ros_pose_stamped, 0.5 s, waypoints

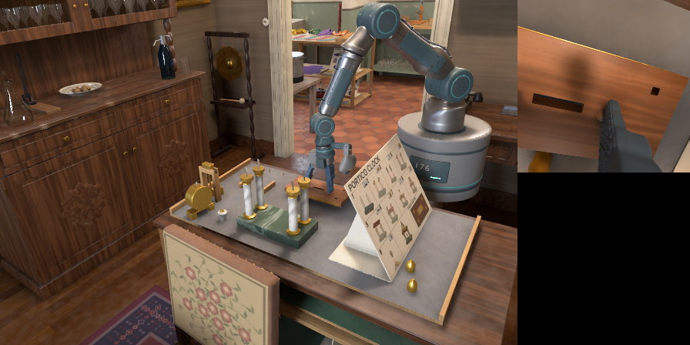R 452 -276 63, 0 13 -99, 1 99 13, 84. Base. Camera 1617 285 796, -71 -54 -45, -58 81 -6
pose: {position: {x: 0.4519, y: -0.2763, z: 0.0635}, orientation: {x: 0.006, y: 0.998, z: 0.066, w: 0.001}}
gripper: {position: 0.0843}
base: {forward: 0.0000, left: 0.0000, turn_left: 0.000}

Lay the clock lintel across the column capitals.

pose: {position: {x: 0.5478, y: -0.2832, z: 0.2300}, orientation: {x: -0.006, y: 0.998, z: 0.061, w: -0.001}}
gripper: {position: 0.0749}
base: {forward: -0.0001, left: 0.0000, turn_left: 0.000}
